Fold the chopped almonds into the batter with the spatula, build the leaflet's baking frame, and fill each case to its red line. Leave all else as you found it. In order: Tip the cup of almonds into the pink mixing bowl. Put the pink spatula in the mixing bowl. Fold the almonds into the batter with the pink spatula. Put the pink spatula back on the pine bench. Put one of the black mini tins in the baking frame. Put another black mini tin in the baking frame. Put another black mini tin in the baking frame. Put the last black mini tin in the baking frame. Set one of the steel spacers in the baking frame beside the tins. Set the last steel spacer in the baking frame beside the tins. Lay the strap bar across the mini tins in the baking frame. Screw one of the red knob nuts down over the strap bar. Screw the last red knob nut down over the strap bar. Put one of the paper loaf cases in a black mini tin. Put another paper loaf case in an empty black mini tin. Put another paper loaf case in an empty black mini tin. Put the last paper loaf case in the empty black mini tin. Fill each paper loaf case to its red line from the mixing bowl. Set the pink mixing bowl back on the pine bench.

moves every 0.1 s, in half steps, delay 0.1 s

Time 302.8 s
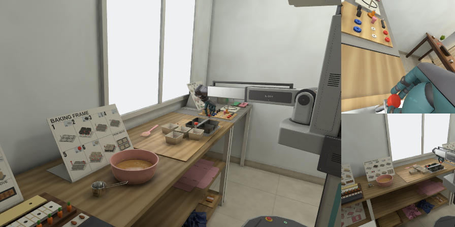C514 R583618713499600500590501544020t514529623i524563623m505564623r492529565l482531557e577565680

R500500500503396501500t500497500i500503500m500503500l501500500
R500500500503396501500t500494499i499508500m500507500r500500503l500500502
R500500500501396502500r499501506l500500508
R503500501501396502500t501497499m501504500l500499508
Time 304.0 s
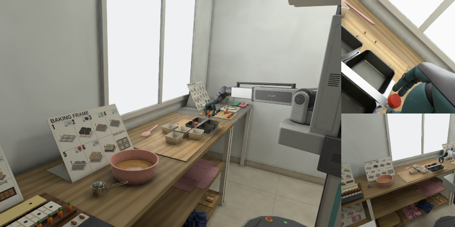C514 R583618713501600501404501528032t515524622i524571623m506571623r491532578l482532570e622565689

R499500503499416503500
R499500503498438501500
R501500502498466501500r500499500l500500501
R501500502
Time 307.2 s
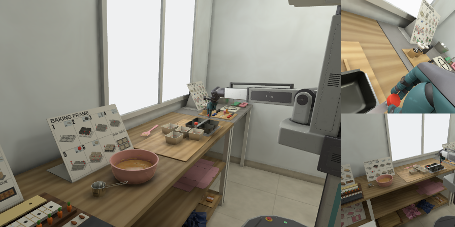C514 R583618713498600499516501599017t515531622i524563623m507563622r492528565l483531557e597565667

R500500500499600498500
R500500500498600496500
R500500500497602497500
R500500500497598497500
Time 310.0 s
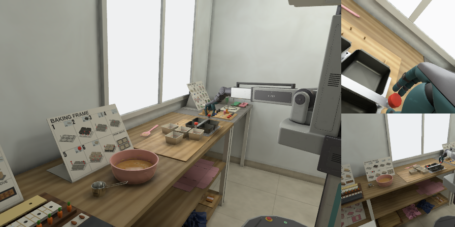C514 R583618713501600500411501546032t515524622i523571623m507571623r492531578l482531568e621565684

R499500503499398503500l500501502
R500500504499416503500
R500498504498438501500
R499498503498464501500
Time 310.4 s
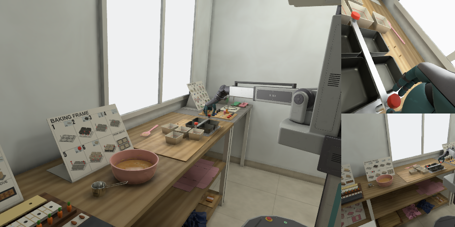C514 R583618713499600501401500487032t515524622i523571623m507571623r492531578l482532570e621566698

hold
hold
hold
Rt500504500i500498500m500495500
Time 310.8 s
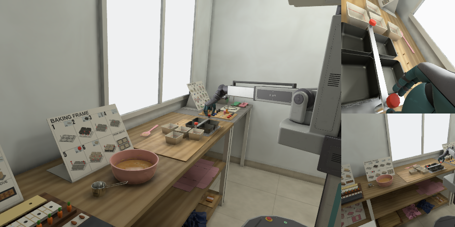C514 R583618713499600500404499471032t515524622i523571623m507571623r492531579l482532570e620566703

Rt500506500i500497500m500494500
Ri500497500m500494500
R500500500t500505500i500496500m500494500
Rt500500499i500496500m500494500
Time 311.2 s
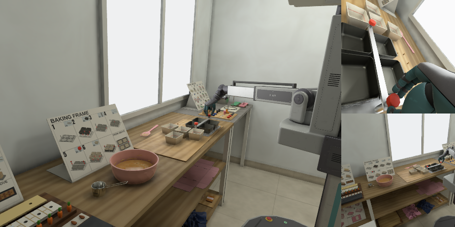C514 R583618713499600500404499471024t515528622i523569623m507565623r492531579l482532570e620566703

Ri500496500m500499499
Ri500496500
Ri500496500
Ri500499500m499498499
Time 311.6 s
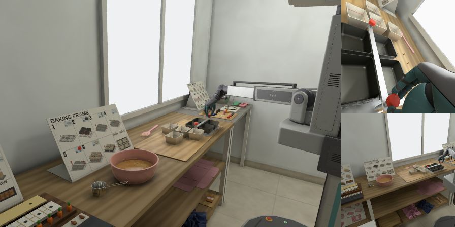C514 R583618713499600500404499471022t515528622i524565623m507564623r492531579l482532570e620566702

Rt501507498i499497499m499495498r500500498l500500499
Rt502515496i499493498m499491497r500499496l501499497
Rt502519494i499490497m500489496l501499496
R500500500500508500500r500499496l502499496
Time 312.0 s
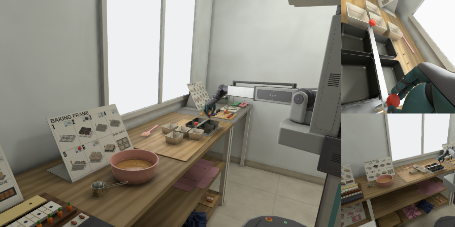C514 R583618713499600500404499471018t515530621i523564623m506562622r492531577l482532569e620566702

R500500500500524500500r500499496l502500496
R501500502499550498500r500499496l501500496
R503500501499578498500r500499496l501499496
R503500501500594500500r500499496l500499496
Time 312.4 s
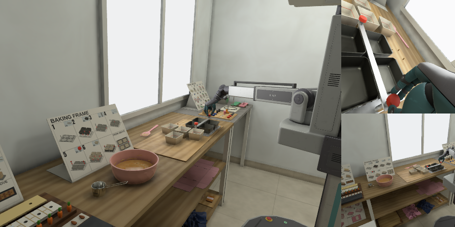C514 R583618713500600499400500490017t514530621i524563622m507562622r492530573l484531563e621566698

R502500499500600500500r500499496
R502500499502602499500r500499496l500500498
R502500499502600499500r500499496l500501498
R502500499502600499500
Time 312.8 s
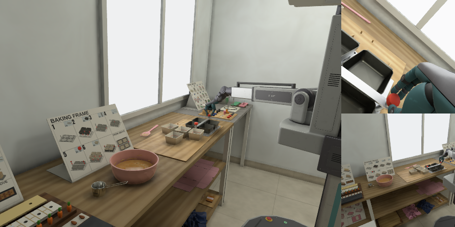C514 R583618713500600499424500565017t514531621i524563623m507562623r492528568l483530559e618565675

R502500499500600500500t503516494r500500496l500501499
R502500499502602499500
R502500499501602497500
R500500500501602497500
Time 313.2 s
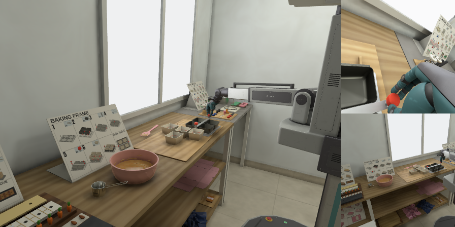C514 R584618713499600499488501599017t515531621i525564623m507562623r492528565l483531557e604565666

R500500500499602498500
R500500500499600498500
R500500500499600498500
R500500500499602498500
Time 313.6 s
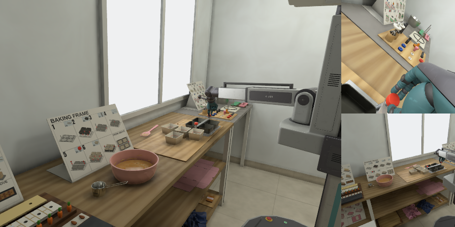C514 R584618712498600500558501581017t516531621i524563623m507561622r492528565l483531557e586565671

R499500498497602497500
R499500498497590497500
R500500500497572499500
R500500500497548499500
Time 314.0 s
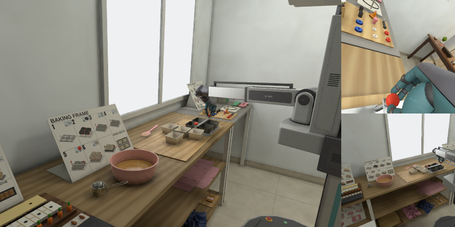C514 R584618712499600500595501532017t516530621i524563622m507561622r492528565l483531557e576566682

hold
hold
R500500500500500500500
hold
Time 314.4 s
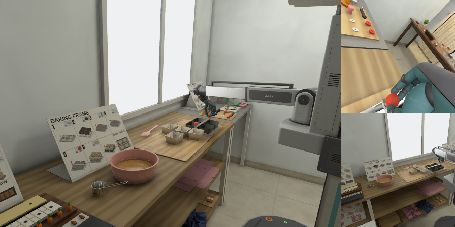C514 R583618712499600500599501511017t516530621i524563622m507561622r492528565l483531557e573566687

hold
R501500502500496500500t501509497i499495499m499496498
R501500502500484500500t499500500i500499500m500501500r500500501
R500500500500450500500t500499500i500501500r500500499
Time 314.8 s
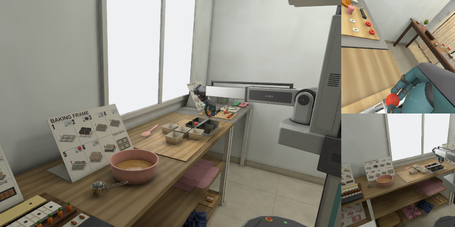C514 R583618712499600500599501513018t516530621i524563623m506561622r492528565l483531557e574566686

R500500500500416500500r500500499
R500500500500400500500t500499500i500501500m500501500r500500499
R499500503501396502500i500501500m500501500
R499500503503394501500t500495500i500504500m500505500r500500501
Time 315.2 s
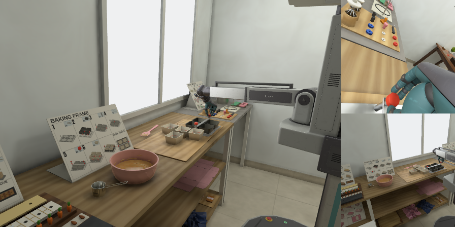C514 R584618712500600499580501560021t516529621i525566623m507563623r492528565l483531557e581566675

R500500500503394501500t500496500i499506500m500509500r499501506l499501504
R500500500501394502500i499505500l499500506
R501500502501396502500i499502500m500504500l500500510
R499500503502396504500r500502507l500501507
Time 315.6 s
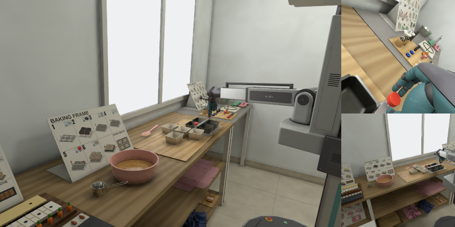C514 R583618712500600499506501600032t515525621i524571623m507572623r492529570l482531561e603565666

R499498503502396504500m500499500r500501503
R502498504502396504500r500501503l500501502
R502498504502394504500r500501503l500501502
R500498504501394502500
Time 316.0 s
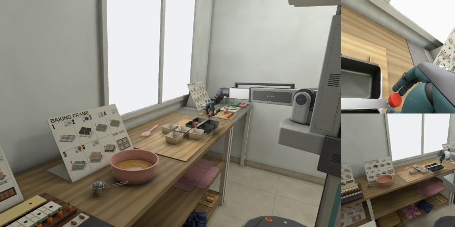C514 R583618712501600499435501576032t515524621i524571623m507571623r492530576l482532567e618566675

R498498505501396502500l500500503
R498498505499396503500l500500503
R500498504499398503500
R500500504499414503500
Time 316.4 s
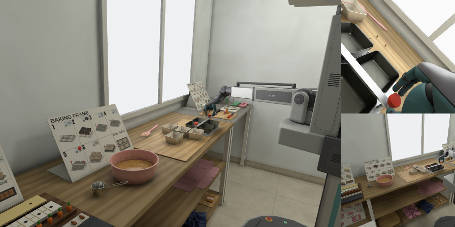C514 R583618713501600501402500519032t515524621i524571623m507571623r492531578l482532570e622566689

R499500503496436502500
R498500501498466501500
R499500503498488501500
R500500500
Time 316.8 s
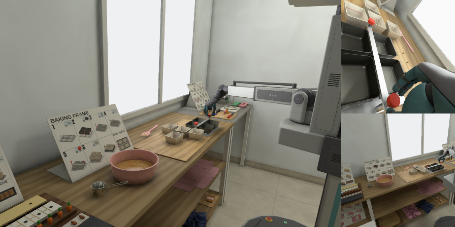C514 R583618713499600501404499472032t515524621i524571623m507571623r492531578l482532570e620566702

hold
Rm500499500
Rt500504500i500496500m500495500
hold
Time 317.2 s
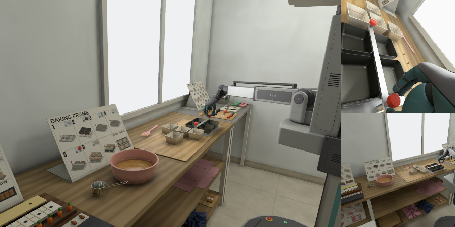C514 R583618713499600500404499471032t515524621i524571623m507571623r492531578l482532570e620566702

Ri500496500m500495500
Rt499503500i500496500m500495500
Ri500496500m500495500
Rt500503501i500496500m500495500
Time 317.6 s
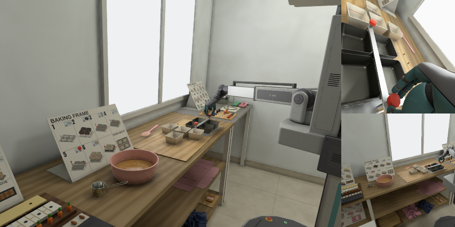C514 R583618713499600500404499471023t515528621i524566623m507565623r492531578l482532570e620566702

Rt500498501i500495500m500501500
Rt500504499i500498500m500497499r500500499
R501500502t501512496i499495499m499493497r500499496l501499497
R501500502500502500500t501514495i499494498m499492497
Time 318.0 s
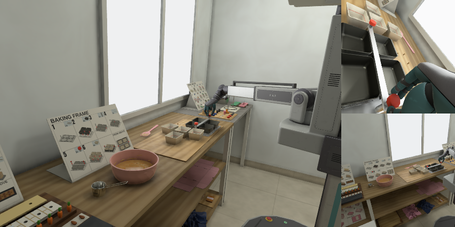C514 R583618713499600500404499471020t515529622i524563623m507564623r492531578l482532570e620566702

R501500502500516500500t501512496i499493498r500499496l502499496
R500500500500536500500t501513496i499491498m500492497r500499496l502500496
R500500500499564498500r500499496l502500496
R503500501499588498500r500499496l501499496
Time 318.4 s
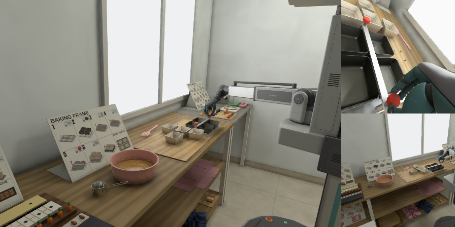C514 R583618713499600500401499484018t515530621i524563623m506562623r492530574l483531566e621566699

R503500501502598499500t502515495i498491498m500491497r500499496l500499496
R502500499502600499500t502516494i497489497m499490496r500499496l500499496
R502500499500602500500t502518494i497488497m499489496r500499496
R502500499500602500500r500499496l501500497
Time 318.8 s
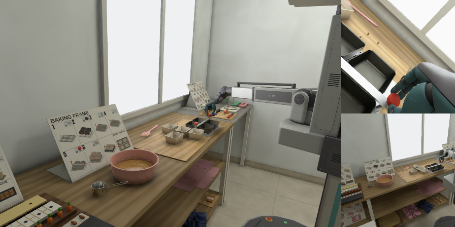C514 R583618713500600499418500558017t515531621i524563623m506562623r492529569l483530560e620566677

R502500499502600499500r500499496
R502500499501600497500r500500496
R500500500501600497500
R500500500501602497500
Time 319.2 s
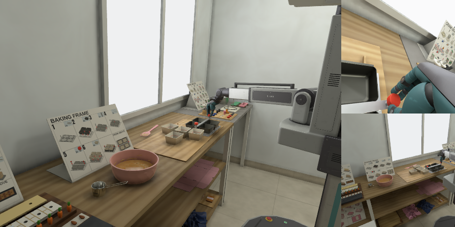C514 R584618713499600499479501598017t515531622i524563623m505562623r492528566l484530557e607565667

R500500500501602497500
R500500500499602498500
R500500500499602498500
R499500498499600498500
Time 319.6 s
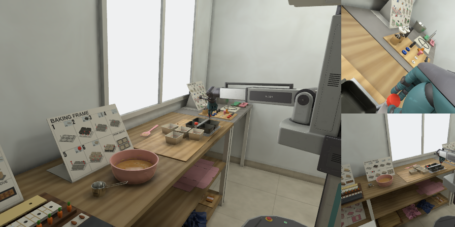C514 R584618713498600500542501591017t515530622i524563623m505561623r492528565l484530557e593566668

R499500498497600497500
R499500498497598497500
R497500499497582499500
R497500499499560498500
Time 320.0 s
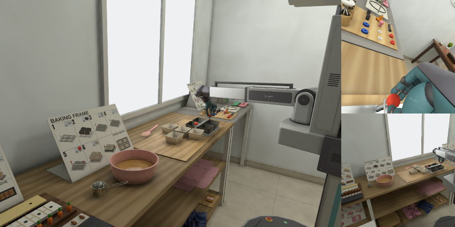C514 R584618712499600500595501531017t515530622i524562623m505561623r492528565l484530557e575566683

R497500499499532498500
hold
R500500500498502501500
hold
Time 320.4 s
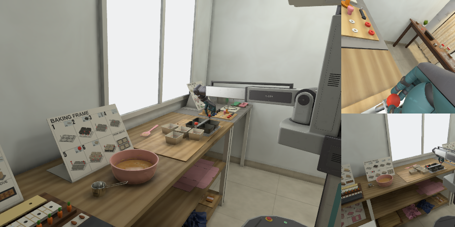C514 R584618712500600500599500511017t515530622i524563623m505561623r492528565l484530557e573566687

hold
R499500498500494500500t502514495i498491498m500493497l500501500
R499500498500482500500t501505498i499497499m500498499r500500499l500501500
R497500499499450503500t500499500i500501500m500501500r500500501l500500501
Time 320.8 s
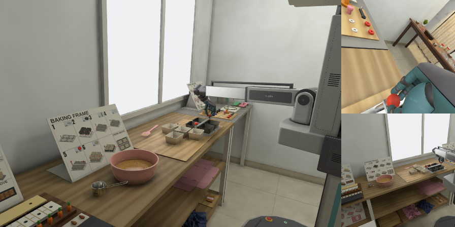C514 R584618712500600500599500511017t515530622i524563623m505561623r492528565l484530557e573566687

R498500501501416502500r500500501l500499500
R500500500500396500500t499499500m500501500
R498500501500392500500t499499500i500499500r500500499
R498500501503394501500t499497500i500502500m500502500
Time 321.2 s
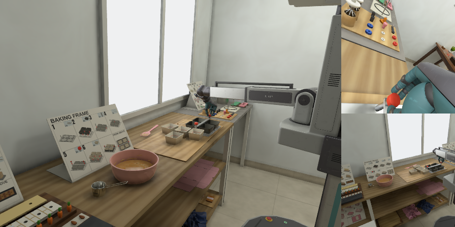C514 R584618712500600499574501567021t515529622i524565623m505564623r492528566l483530557e585566672

R498500501503394501500t500494500i499507500m500507499r500500503l500500505
R500500500501392502500i499508499m501509499r499501506
R501498502502392504500t501497500i500504500l499501510
R501498502503394503500m501502500l500501506
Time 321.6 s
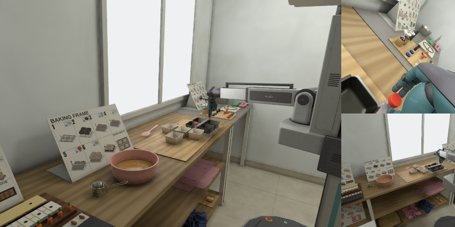C514 R583619712500600498516502599031t515524622i523571623m505570623r492528569l483530560e598566666

R501498502503394503500i500499500m500499500r500501503l500501504
R501498502501394502500m500498500r500501503l500501502
R502498504502394504500r500501503l500501502
R500498504502394504500r500501503l500501502
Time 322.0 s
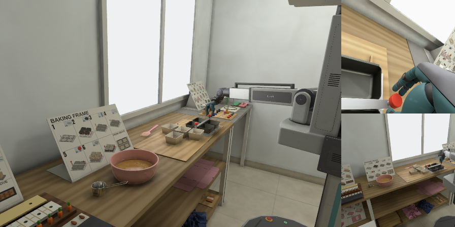C514 R583619712501600499442502582033t515523622i524571623m506572623r492530574l482531565e615566671

R500498504502394504500r500501503l500501502
R500498504501394502500l500501504
R500498504501398502500
R500498504499414503500
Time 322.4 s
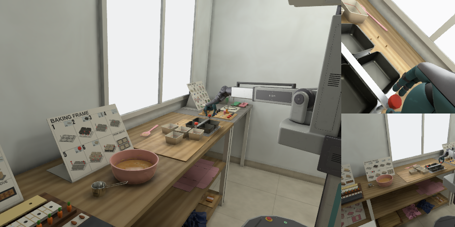C514 R583618712500600500402501518033t515523622i523571623m506571623r492531577l482532568e622566689

R499498503499436503500
R501500502501466502500
R501500502500488500500
hold
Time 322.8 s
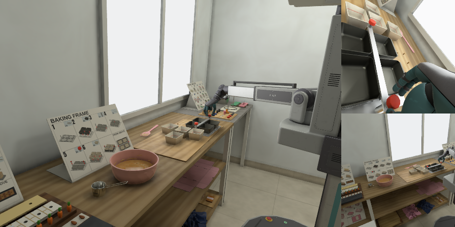C514 R583618712499600500404499472033t515523622i523571623m506571623r492531578l482532570e620566702

hold
Rt500501500m500499500
Rt500505500i500496500m500496500
hold
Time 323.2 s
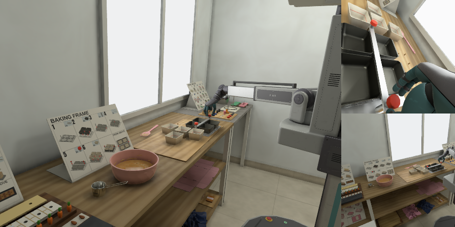C514 R583618712499600500404499471032t515524622i523571623m506571623r492531578l482532570e620566702

Rt500504500i500496500m500496500
Rt500504500i500496500m500496500
Rt500499500i500496500m500496500
Ri500496500m500496500
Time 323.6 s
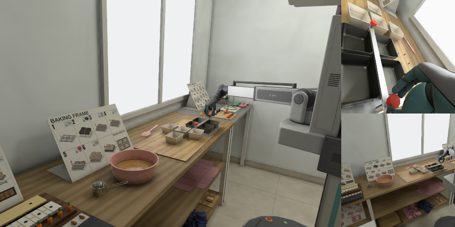C514 R583618712499600500404499471023t515528622i523566623m506565623r492531578l482532570e620566702

Ri500496500m500496501
Ri500495499m500496500
Ri500498500m501500500
Rt500508498i500497499m500497498r500500498
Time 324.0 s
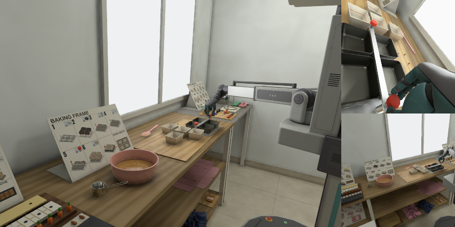C514 R583618712499600500404499471021t515526622i524562623m506562623r492531578l482532570e620566702

Rt501516496i499494499m500493497r500499496l501499497
R501500502500502500500t502521493i498490498m499490496l501499496
R501500502500516500500t502519494r500499496l502499496
R500500500500536500500t502519494i498488497m499489496r500499496l502500496
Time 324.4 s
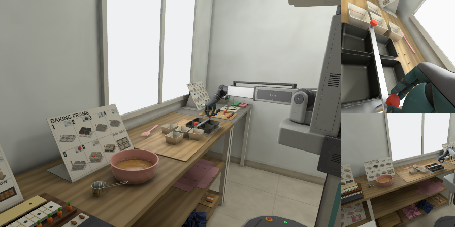C514 R583618713499600500404499473017t515529622i524562623m506561623r492530575l483531567e621566701

R501500502500564500500t502519493r500499496l501500496
R501502502500588500500i498489497r500499496l501499496
R501502502500598500500i498490497r500499496l501499496
R501500502500600500500r500499496l501500496
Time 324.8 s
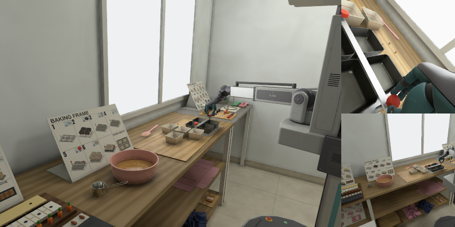C514 R583618713499600499403500524017t515529622i524561623m506561623r492529571l484531562e623566686

R501500502500602500500r500499496l500500497
R501502502502602499500i498489497r500499496
R503500501502600499500r500500496l500500498
R503500501499600498500
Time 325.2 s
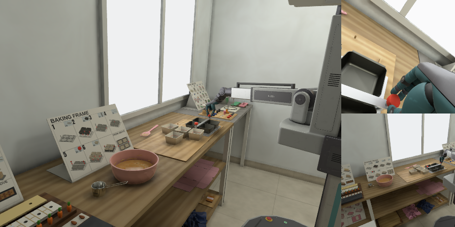C514 R584618713499600499445500583017t515530622i524562623m506561623r492528567l483530558e615566670

R501500502499602498500
R501500502501602497500i498488497r500500497
R501500502501600497500
R501500502499602498500
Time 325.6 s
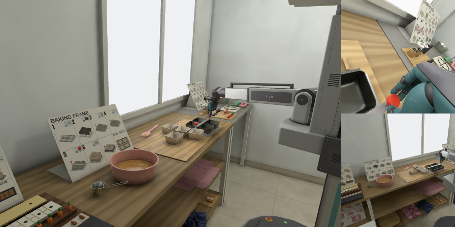C514 R584618713499600499515501599017t515529622i524561623m506560623r492528565l483531556e598566667

R503500501499602498500
R502500499499600498500
R502500499497600499500
R499500498497598497500
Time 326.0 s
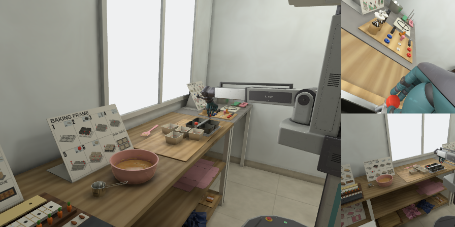C514 R584618713498600501578501562016t515529622i524560622m506560623r492528564l483531556e581566676

R499500498497582497500
R500500500497562499500
R500500500497534499500
R500500500497512499500
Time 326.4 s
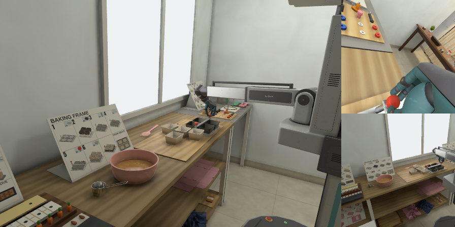C514 R585618712499600501599501513016t514529622i524560622m506560623r492528564l483531556e574566687

hold
hold
R500500500500496500500t502511497i499495499m500496498r500500499
R500500500500484500500t499500500i500499500m500499500r500500501
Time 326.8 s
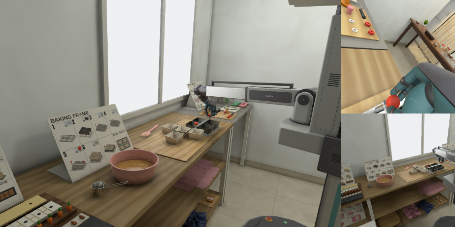C514 R584618712500600500599500511016t514529622i524560622m506560623r492528564l483531556e574566687

R500500500500450500500t500499500i500501500m500501500r499500500
R498500501500416500500r500500499
R498500501501400502500t500500499i500501500m500501499r500500499
R498500501501396502500t500499500i500501500m500501500
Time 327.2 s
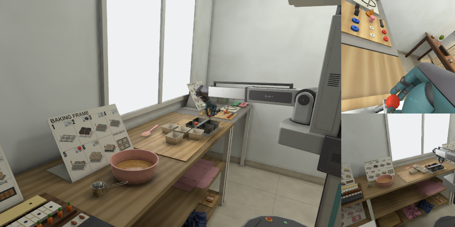C514 R584618712500600499590501544020t514527622i525562623m506561623r492528565l483530556e578566679

R499500498503394501500t500495500i499505501m500505500r500500501l500500501
R499500498503394501500t500494500i500511500m500511500r499501506l500500506
R500500500501396502500t500496500i499511499l500499507
R499500503501396502500t501500500i499506499m500505500r499502509l499501509
